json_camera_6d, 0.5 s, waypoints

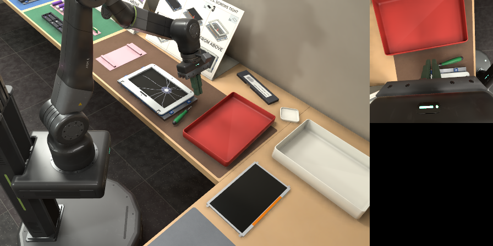R 47 -115 1225, 19 84 50, -73 46 -50, 3. Base. Camera 900, 5 -69 -72
{"arm": {"position": [0.047, -0.115, 1.225], "rotation": [0.651, 0.269, -0.709, -0.733, 0.463, -0.498], "gripper": 0.003}, "base": [0.000, 0.000, 0.000]}

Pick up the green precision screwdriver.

{"arm": {"position": [0.018, -0.090, 1.214], "rotation": [0.223, 0.545, -0.808, -0.975, 0.121, -0.187], "gripper": 0.029}, "base": [0.000, 0.000, 0.000]}
